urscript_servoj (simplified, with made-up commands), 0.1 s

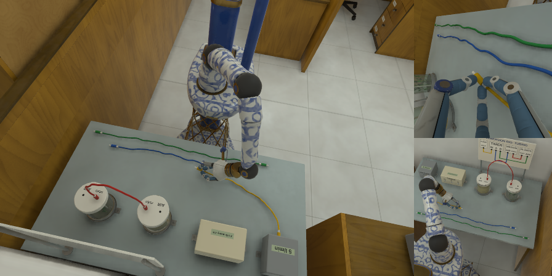R joints -29 61 -4 87 146 -68 152, 484 51 53, -14 -71 -68, 15 67 -73, 11, tips 0 -21 146, 9 3 147, -10 4 147. Torso joints 571. Base. Camera 951 82 1102, -52 -4 -85, -19 98 7
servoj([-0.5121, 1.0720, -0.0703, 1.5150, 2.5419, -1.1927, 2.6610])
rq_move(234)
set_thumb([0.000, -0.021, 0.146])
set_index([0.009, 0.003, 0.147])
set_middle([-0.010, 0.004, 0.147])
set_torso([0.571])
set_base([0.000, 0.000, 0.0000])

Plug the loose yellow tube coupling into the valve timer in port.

servoj([-0.5172, 1.0719, -0.0704, 1.5163, 2.5330, -1.1875, 2.6565])
rq_move(255)
set_thumb([0.000, -0.022, 0.146])
set_index([-0.002, 0.003, 0.142])
set_middle([0.000, 0.003, 0.142])
set_base([0.000, 0.000, 0.0001])
